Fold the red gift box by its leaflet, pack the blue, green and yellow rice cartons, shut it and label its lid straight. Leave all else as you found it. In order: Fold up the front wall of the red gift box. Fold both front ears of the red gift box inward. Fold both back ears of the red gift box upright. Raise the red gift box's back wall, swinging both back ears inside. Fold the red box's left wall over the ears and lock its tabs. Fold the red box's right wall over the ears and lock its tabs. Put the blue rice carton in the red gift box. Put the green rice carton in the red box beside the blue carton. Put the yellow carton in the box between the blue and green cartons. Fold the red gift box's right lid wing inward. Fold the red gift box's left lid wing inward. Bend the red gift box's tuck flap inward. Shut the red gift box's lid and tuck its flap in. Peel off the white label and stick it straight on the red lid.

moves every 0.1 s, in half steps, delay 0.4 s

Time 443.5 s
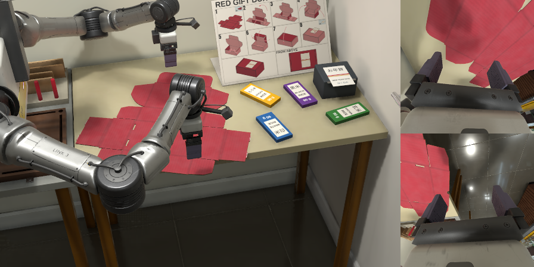C540 R489752549500600500520500402094e454716476 L467760671500600500520500402094e400745704

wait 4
Re500496500 Le497496500
R500502500 L500502500
Re499492498 Le494490499
hold
Re499486498 Le494486499
Re499488498 Le494488499
Re499484498 Le493484500
Re497488500 Le493486500
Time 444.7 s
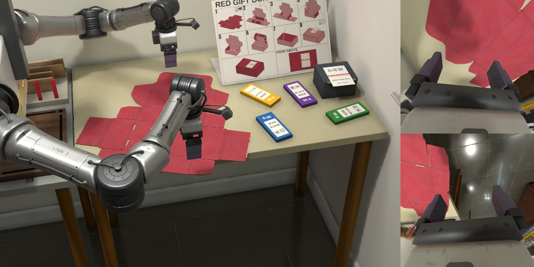C540 R489752549500600500520500402094e454715476 L467760671500600500520500402094e399744704

Re497486500 Le492482499
Re497484500 Le492482499
Re498482501 Le493482498
Re498482501 Le492480499
Re497482500 Le492478499
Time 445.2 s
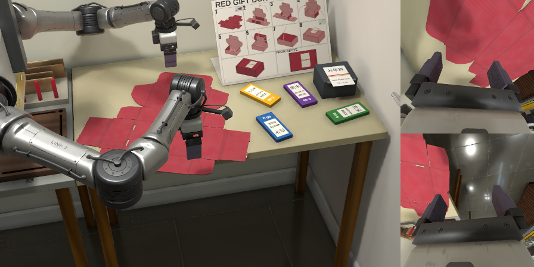C540 R489752549500600500520500402094e453711476 L467760671500600500520500402094e398741704

Re497480500 Le490476497
Re497478502 Le492476496
Re497478502 Le492474496
Re497478502 Le492474496
Re497476502 Le492472496
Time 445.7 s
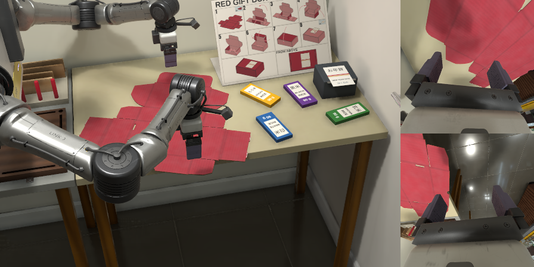C540 R489752549500600500520500402094e452706476 L467760671500600500520500402094e395734703

Re497476502 Le492472496
Re497478502 Le492474493
Re496478505 Le492474493
Re496476505 Le492472493
Re496476505 Le494470492
